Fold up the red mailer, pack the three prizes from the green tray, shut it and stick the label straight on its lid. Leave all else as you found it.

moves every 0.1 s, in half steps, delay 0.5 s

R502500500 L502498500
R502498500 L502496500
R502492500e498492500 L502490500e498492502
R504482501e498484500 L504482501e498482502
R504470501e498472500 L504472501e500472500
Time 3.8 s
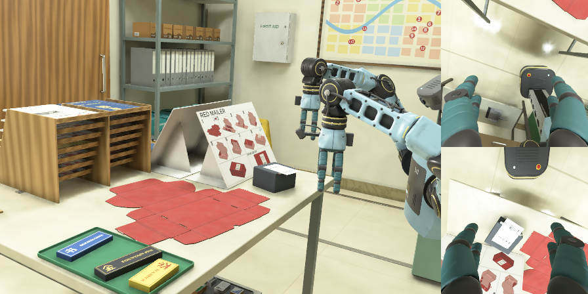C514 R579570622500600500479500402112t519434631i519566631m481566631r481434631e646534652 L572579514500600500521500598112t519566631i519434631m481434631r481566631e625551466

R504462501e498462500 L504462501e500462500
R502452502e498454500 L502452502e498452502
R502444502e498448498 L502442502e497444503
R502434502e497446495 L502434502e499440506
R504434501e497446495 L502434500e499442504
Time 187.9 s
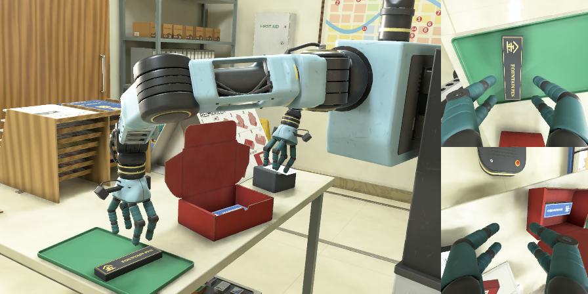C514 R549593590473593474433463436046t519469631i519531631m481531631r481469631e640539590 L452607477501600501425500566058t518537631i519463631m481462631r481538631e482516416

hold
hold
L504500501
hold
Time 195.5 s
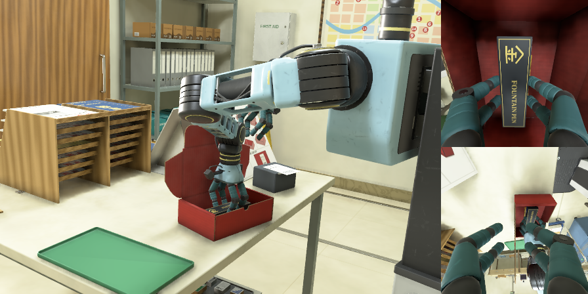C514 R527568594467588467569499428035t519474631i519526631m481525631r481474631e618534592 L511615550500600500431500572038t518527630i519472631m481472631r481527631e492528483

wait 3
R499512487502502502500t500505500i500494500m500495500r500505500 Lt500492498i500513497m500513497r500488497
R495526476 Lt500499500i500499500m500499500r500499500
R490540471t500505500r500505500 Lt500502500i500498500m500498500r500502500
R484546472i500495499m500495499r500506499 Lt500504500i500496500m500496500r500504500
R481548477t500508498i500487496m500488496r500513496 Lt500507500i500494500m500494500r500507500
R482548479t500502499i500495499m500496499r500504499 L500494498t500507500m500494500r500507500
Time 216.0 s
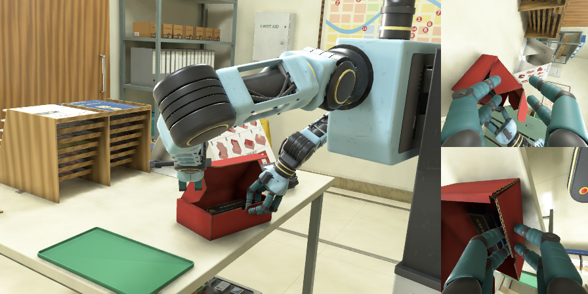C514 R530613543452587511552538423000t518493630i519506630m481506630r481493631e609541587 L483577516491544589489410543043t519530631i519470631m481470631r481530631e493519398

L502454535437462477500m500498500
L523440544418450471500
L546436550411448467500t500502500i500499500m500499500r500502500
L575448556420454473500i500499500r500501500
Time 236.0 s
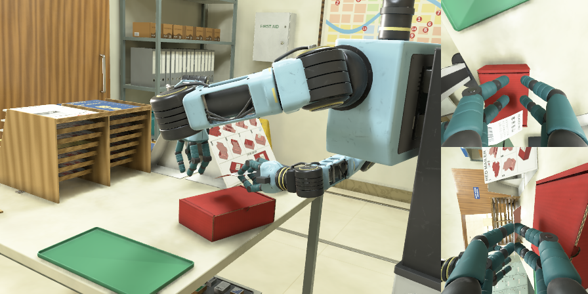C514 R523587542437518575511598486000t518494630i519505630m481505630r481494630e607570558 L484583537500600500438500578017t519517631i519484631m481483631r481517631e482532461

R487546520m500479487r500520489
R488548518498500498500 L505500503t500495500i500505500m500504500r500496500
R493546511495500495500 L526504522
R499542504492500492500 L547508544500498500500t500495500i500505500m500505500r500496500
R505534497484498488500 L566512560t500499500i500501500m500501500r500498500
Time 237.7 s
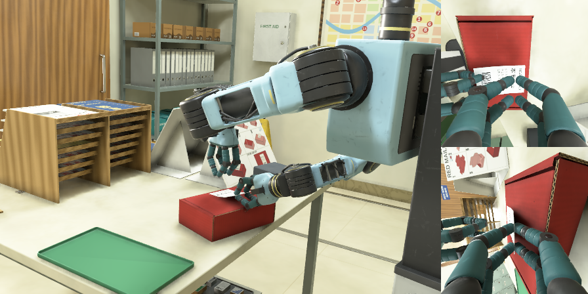C514 R521602544441542569527591468000t518494630i519505630m481505630r481494630e610571557 L507593559500600500436500577003t519510631i519491631m481490631r481510631e496537483

L503532497
L503526497
L500522498
L501520496
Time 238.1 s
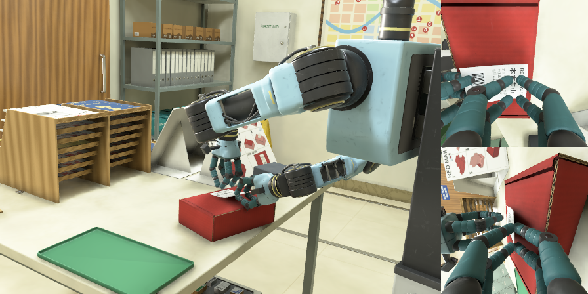C514 R521602544441542569527591468000t518494630i519505630m481505630r481494630e610572557 L508601560500600500436500577004t519510631i519490631m481490631r481510631e497538484

L501520496
L501518496498498500500t499502501
hold
hold
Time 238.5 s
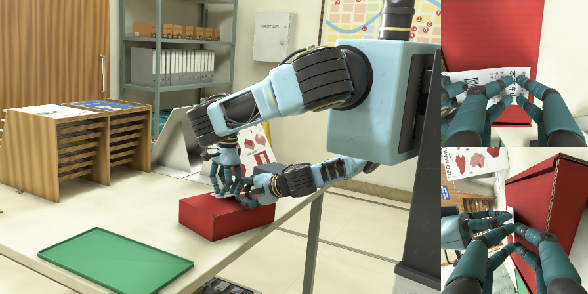C514 R521602544441542569527591468000t518494630i519505630m481505630r481494630e610571557 L508605559500600500436500577004t519510631i519490631m481490631r481510631e498540484

Li500499500r500502501
Rt500507497i500489494m500489494r500511495 Lt499503501
Rt500501500i500501500m500501500r500499500 Lr500502502
Rt500498500i500502500m500502500r500498500 Li500499501r500503502
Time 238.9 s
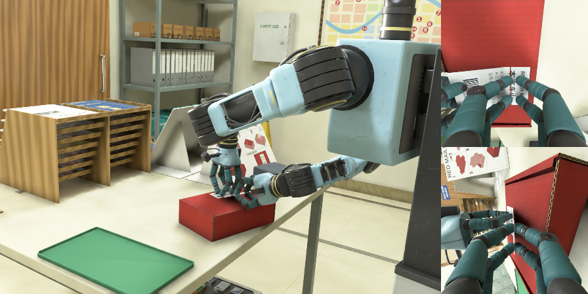C514 R521602544441542569527591468000t518494630i519505630m481505630r481494630e610571557 L508605559499600501436499577004t519510630i519490631m481489631r481510630e499541484

Rt500496500i500504500m500504500r500496500 Lt499503502
Rt500491500i500509500m500508500r500492500 Lm500500501
Ri500510500m500508500r500492500 Lt500504502
Ri500509499
Ri500507499 Lr500504502
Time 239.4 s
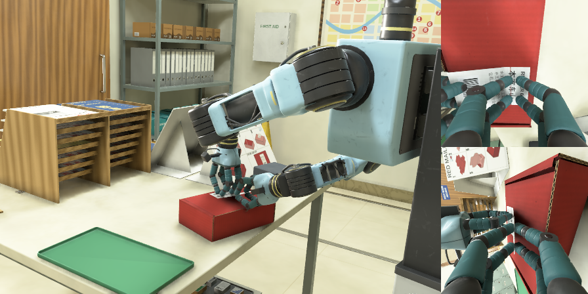C514 R521602544441542569527591468000t518494630i519506631m481507631r481493631e610571557 L508605559500600501435499576004t519510630i519490631m481489631r481510630e499541484

Ri500507500
R502500498t500499501i500507501
Ri500508501 Lr500504503
R502500498 Lt500505503i500498501
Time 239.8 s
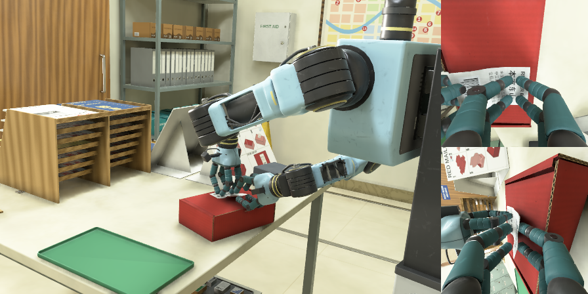C514 R521602544441542569527591468012t518485630i519513631m481514631r481486631e610571557 L508605559499600501435499576004t518510631i519490631m481489631r481510630e499541484

R505500495t500497500i500511501m500504500r500497500
R510498490i500511501 Lr500505503
R516498485i500511501
R519498480i500509501 L501520496t500506502r500506502
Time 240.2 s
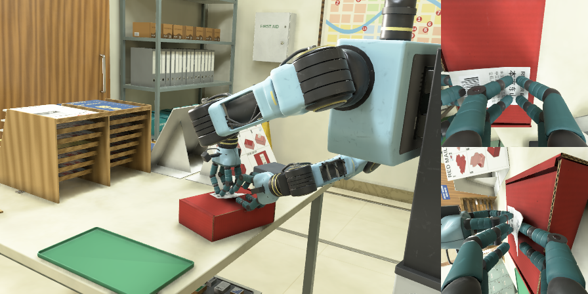C514 R521602544441542569528591468014t518484631i519515630m481516631r481484631e610571557 L508605559500600501435499576004t519510631i519490631m481490631r481510631e499541484

R524496477t500497500i500511500m500503500r500496500 Lt500507502
R527494471 Li500499500r500507502
R534488469t500489500i500519498m500511501r500488501 Lt500508502
R542482469502500502500t500478500i500532496m500522501r500478501 Lr500508503
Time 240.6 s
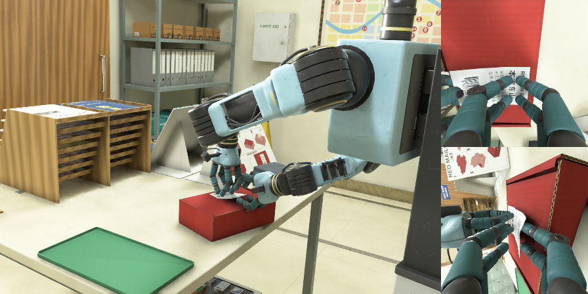C514 R521601544441542569528591468021t518481631i519519631m481518631r481482631e610571557 L508605560499600501435499576004t519509631i519489631m481489631r481509631e499541484

R558484487505496505500t500475500i500533496m500525500r500475500 Lm500499500r500508503
R587490506512492511500i500530495m500519499 Lt500507503
R614494524517486516500i500505500e590478564 L498510500
R632496534522482521500i500493502e604464573 L498494500m500498500r500508503
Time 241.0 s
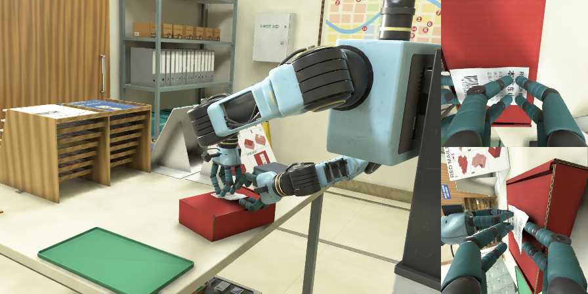C514 R525600541441542569528591468032t518478631i519526632m481522631r481478631e611572556 L509605559500600500436500576004t518509631i519489631m481490631r481509631e499541484

R614496532518484519500i500489503m500502500 L496488499m500499500
R573498521 L496488499i500501500
R533498508i500496501 Lr500503501
Lt500496499r500496499
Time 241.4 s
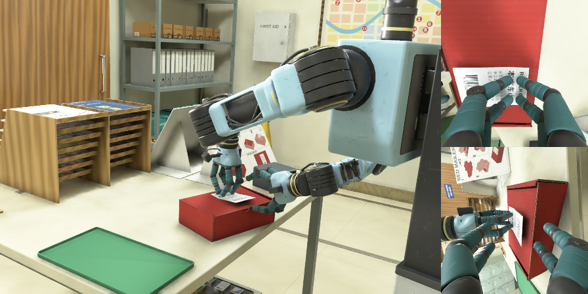C514 R535598538437537568525593472091t518453632i519560628m481546631r481454631e620572561 L509605559500600501435499576005t518510631i519489631m481490631r481510631e499541484

Lt500494498r500494498
hold
R500500500502500500500
Lt500499499
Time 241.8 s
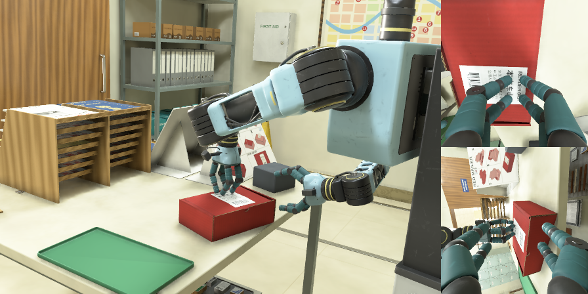C514 R552597543429525565518597482082t518452631i519550630m481549631r481452631e632567569 L508604560500600500435500576012t518517634i519489631m481489631r481517633e498540484

L502498498
L502498498
hold
hold
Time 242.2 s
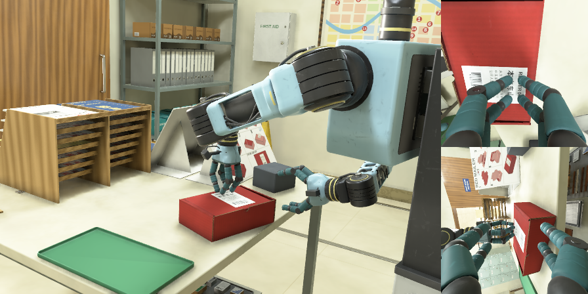C514 R552597543429525566518597483081t518452631i519549631m481549631r481452631e632567569 L508604559500600500435500576006t518512632i519489631m481489631r481512632e498540484

Rt500494500i500506500m500506500r500493500 L517500479
Rt500482500i500517500m500517500r500482500 L531502462
L537506453
L534510459
L523520472
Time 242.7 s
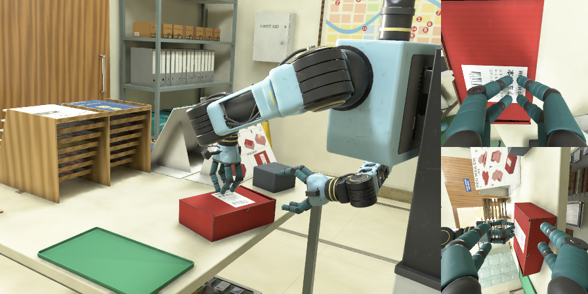C514 R552597543429524566518597484081t518452631i519549631m481549631r481452631e632567569 L508603559500600500435500576005t518511631i519489631m481489631r481511632e498540484

L511524486
L503520495
L503514495
L506502491
